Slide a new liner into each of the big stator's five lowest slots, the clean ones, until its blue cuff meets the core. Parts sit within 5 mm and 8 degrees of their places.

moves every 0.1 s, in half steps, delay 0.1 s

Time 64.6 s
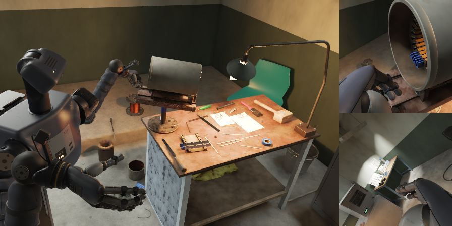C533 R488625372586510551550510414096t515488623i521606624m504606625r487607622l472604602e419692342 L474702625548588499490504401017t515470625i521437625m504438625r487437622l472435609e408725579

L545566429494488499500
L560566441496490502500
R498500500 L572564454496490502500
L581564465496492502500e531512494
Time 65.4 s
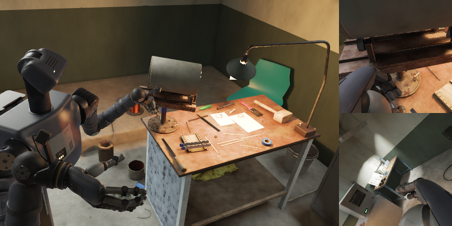C533 R488625372586510551550510414096t515488623i521606624m504606625r487607622l472604602e419692342 L503730605547589502506499400017t515470625i521437625m504438625r487437622l472435609e416735569

L590558491500494502500e561502495
L590558493500494502500e565500494
L589558495500494502500e567498492
L589558497500494502500
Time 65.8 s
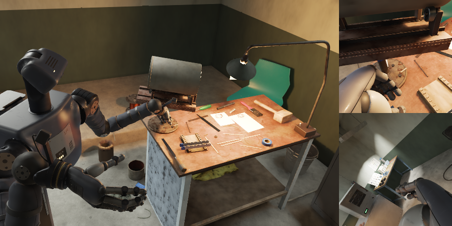C533 R488625372586510551550510414096t515488623i521606624m504606625r487607622l472604602e419692342 L523743602544589504511499401017t515470625i521437625m504438625r487437622l472435609e430736568

L591558499502494502500
L591558499502494502500
L591558499500494500500
L589556499500496500500
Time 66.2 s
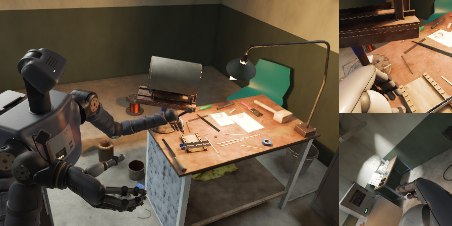C533 R488625372586510551550510414096t515488623i521606624m504606625r487607622l472604602e419692342 L543756602542590507516500401017t515470625i521437625m504438625r487437622l472435609e446734564

L575548499500496502500
L559538499
L542526499500498500500
L527516497500498500500
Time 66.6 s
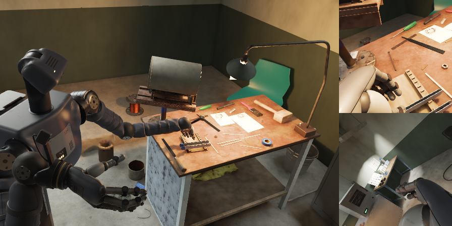C533 R488625372586510551550510414096t515488623i521606624m504606625r487607622l472604602e419692342 L558766602541591508518501402017t515470625i521437625m504438625r487437622l472435609e462730558

L512508499
hold
hold
hold
L508512503
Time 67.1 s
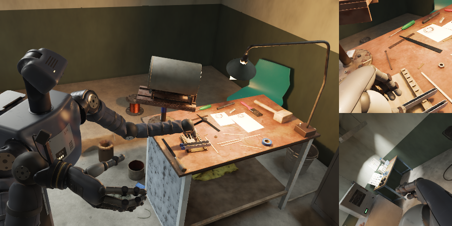C533 R488625372586510551550510414096t515488623i521606624m504606625r487607622l472604602e419693342 L561768602541591509519501402017t515470625i521437625m504438625r487437622l472435609e466729556

L515524508498498498500
L513532506
L508532503
L504524500
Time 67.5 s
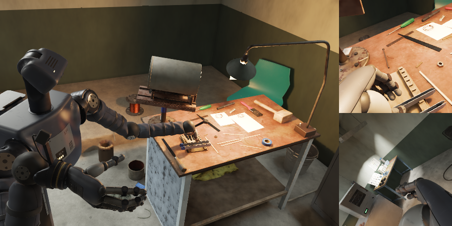C533 R488625372586510551550510414096t515488623i521606624m504606625r487607622l472604602e419693342 L563772603542591508520500402017t515470625i521437625m504438625r487437622l472435609e469727555

L502516498
L500508498
hold
hold
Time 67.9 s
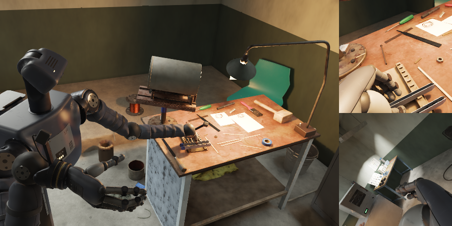C533 R488625372586510551550510414096t515488623i521606624m504606625r487607622l472604602e419693342 L564776602542591508520500402017t515470625i521437625m504438625r487437622l472435609e470727554

Lt500493499i500504500m500505500r500506500l500505500
hold
L500500500t500494500i500504500m500505500r500506500l500505500
Lt500496500i500505500m500505500r500506500l500505500
Lt500497500m500505500r500506500l500505500
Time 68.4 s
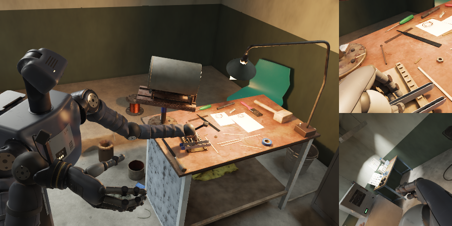C533 R488625372586510551550510414096t515488623i521606624m504606625r487607622l472604602e419693342 L564776602542591508520500402007t515464624i521441625m504442625r487443622l472440609e470727554

Lt500501500i500505500m500501500l500505500
Lt500494498i499502499m500500499
Lt501488496i499503498m500501499r501502499
Lt501483494i499505497m500503498l501501500
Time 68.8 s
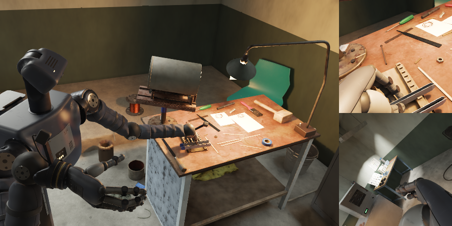C533 R488625372586510551550510414096t515488623i521606624m504606625r487607622l472604602e419693342 L564776603542591508520500402005t515465625i521445626m504445625r487447623l472445609e470727554

Lr501503499
L500494500t501486495i500508497m500504498
L500482500r500504498l500501500
L500468500e492498513
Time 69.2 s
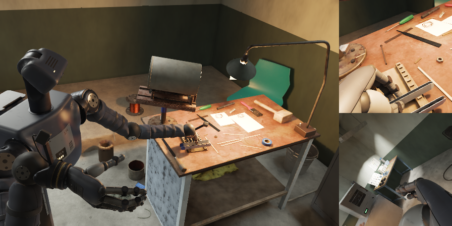C533 R488625372586510551550510414096t515488623i521606624m504606625r487607622l472604602e419693342 L564776602542591508520500402003t516461624i521443625m504444625r488446623l473446609e470727554

L498456500e492496515
L498462500
L500482500
L500496500t500487495r501501500
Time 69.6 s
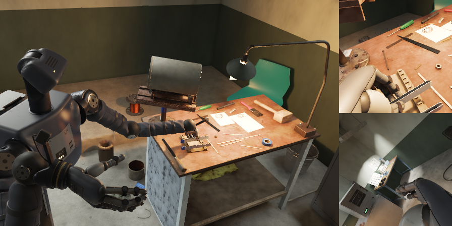C533 R488625372586510551550510414096t515488623i521606624m504606625r487607622l472604602e419692342 L563768602542591508520500402003t516462624i521443625m504445625r487448622l473447609e469726556

hold
hold
hold
L476484499500504498500
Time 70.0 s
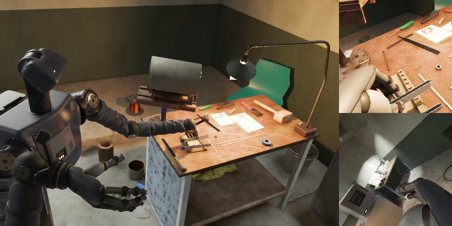C533 R488625372586510551550510414096t515488623i521606624m504606625r487607622l472604602e419693342 L564768602542591508520500402003t516462624i521443625m504445625r488448622l473447609e469726556

L450468498500506498500t499488496i499507498m500503499r500502499
L426454499500508496500t499489496
L412446497498510496500
R498498500 L406442497498510496500t499490497m501502499
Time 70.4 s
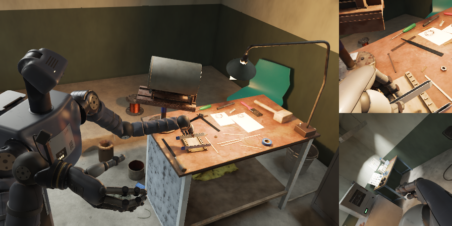C533 R488625372586510551550510414096t515488623i521606624m504606625r487607622l472604602e419693342 L554762602544590507516500401003t516462624i521443626m504445625r488448622l473447609e458731560

L406442497498510496500e408514529
L405442499498510498500e412508528
L405442499498510498500i500506498m500502499e417504520
L405442501498510498500
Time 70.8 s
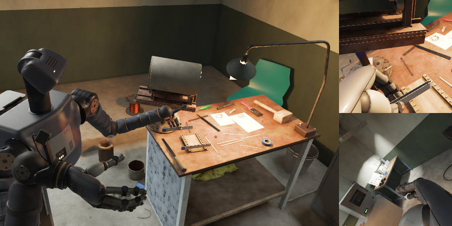C533 R488625372586510551550510414096t515488623i521606624m504606625r487607622l472604602e419692342 L534749602547588503508499400003t516462624i521443625m505445625r488448622l473447609e438735567

L405442503498510498500
L407442503498510498500
L407442505498510498500e431496504
L406444511498508498500e433492502
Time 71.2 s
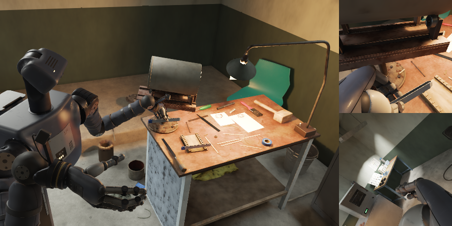C533 R488625372586510551550510414096t515488623i521606624m504606625r487607622l472604602e419692342 L513736602549587498501497400003t516462624i521443625m504445625r488448622l473447609e421736568

L406444515498508498500e440492499
L407444519498508500500e446492498
L409446523500508500500e452490498
L408448529500508500500e454490496
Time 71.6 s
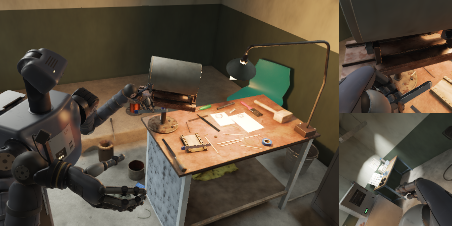C533 R488625372586510551550510414096t515488623i521606624m504606625r487607622l472604602e419692342 L492723605550586494494497400003t516462624i521443625m504445625r488448622l473447609e407734569

L407450533500506500500e458488499
L411452540500506498500e463484504
L414452546500506498500e463478510
L419452555500504500500e447458520
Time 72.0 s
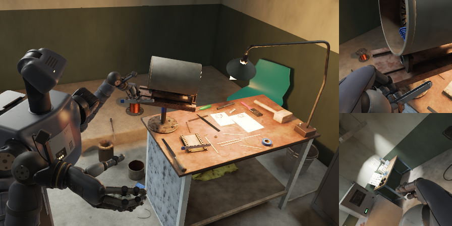C533 R488625372586509551550510414096t515488623i521606624m504606625r487607622l472604602e419692342 L473712612551586492489497401003t516462624i521443625m504445625r488448622l473447609e398731568

L428448562502504502500e452448530
L457446573502504504500t498490497r500501500e482444548
L492448584499502506500
L539466579494504513500
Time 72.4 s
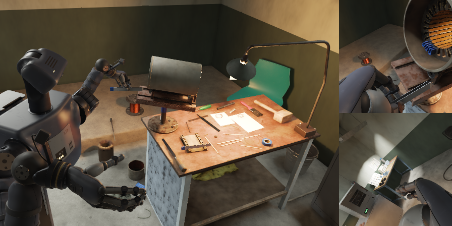C533 R487625372586509551550510414096t515488623i521606624m504606625r487607622l472604602e419692342 L458700626549586490485497401003t515462624i521443625m504445625r488448622l473447609e390721576

L574486567492504519500
L581502546494504519500
L570512525496502516500e552468535
L547510510499500508500e538490517
